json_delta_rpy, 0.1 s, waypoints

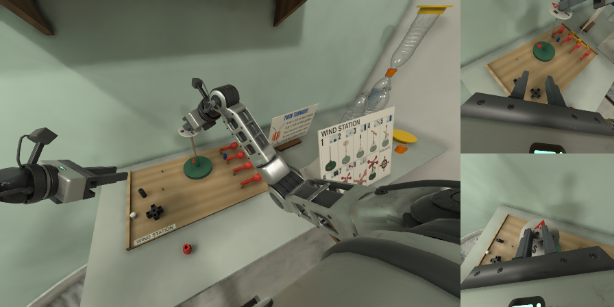R 605 -109 247, 66 39 -65, 51 -86 0, 20. L 478 121 235, 47 -60 -64, -79 -62 0, 35. Base. Head -26 43. Camera 115 -36 548, 66 -32 -68, -43 -90 0

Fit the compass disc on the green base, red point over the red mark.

{"right": {"position": {"x": 0.0, "y": -0.1, "z": -4.3}, "grip": 0.00}, "left": {"position": {"x": 0.0, "y": 0.0, "z": 0.1}}, "base": {"forward": -0.5, "left": 0.0, "turn_left": 0.0}}
